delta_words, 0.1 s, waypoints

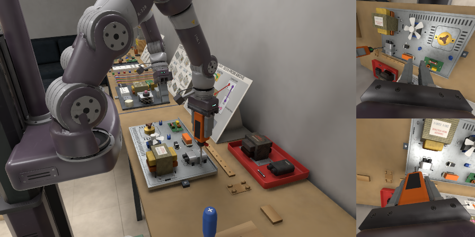R 69 417 737, -1 100 0, -64 -1 77, 46. L -67 404 982, 13 91 -40, -29 42 86, 19. Base. Camera 568, -1 45 89, 100 3 0

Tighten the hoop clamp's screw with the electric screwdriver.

R down 2 near 1 cw 1 close 10 L up 1 B500500500
